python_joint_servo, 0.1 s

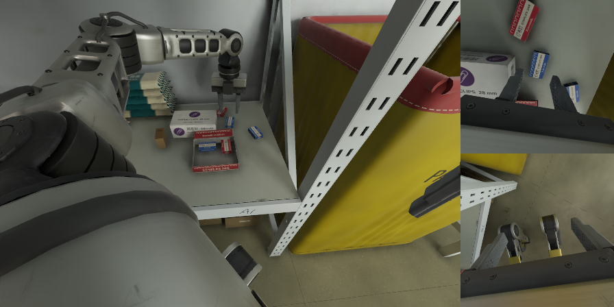R joints 110 33 -83 117 -67 98 -94, 330 -87 728, 0 0 -100, 0 -100 0, 110. L joints 103 65 -111 74 98 -83 48, 475 466 581, -1 0 -100, 65 -76 0, 47. Torso joints 45. Base. Head 47 46. Camera 96 59 920, 48 51 -72, 73 -69 0
right.servo_j([1.914, 0.583, -1.446, 2.043, -1.170, 1.711, -1.635])
right.gripper.move(0.110)
left.servo_j([1.795, 1.135, -1.937, 1.290, 1.711, -1.448, 0.842])
left.gripper.move(0.047)
torso.move(0.045)
base.move(0.000, 0.000, 0.000)
head.move(0.814, 0.799)

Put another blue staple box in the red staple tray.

left.servo_j([1.789, 1.135, -1.936, 1.290, 1.707, -1.437, 0.843])
